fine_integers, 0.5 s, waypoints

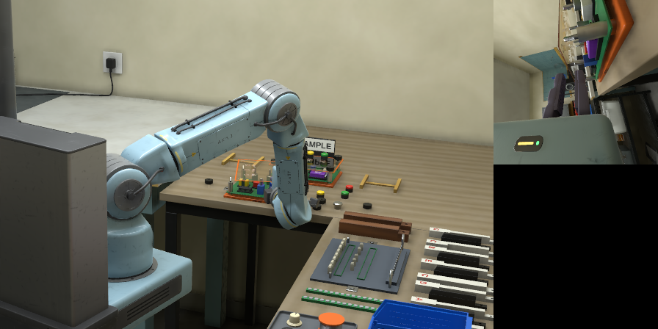R 697 -16 58, 72 69 -4, -3 -2 -100, 16. Base. Camera -1161 -1027 775, 82 49 -30, 52 -85 4
69659,-1590,5761,-15103,6497,-6232,1599,0,0,0

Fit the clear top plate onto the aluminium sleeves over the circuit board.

71428,94,5868,-14745,6356,-6300,1600,17,4,0
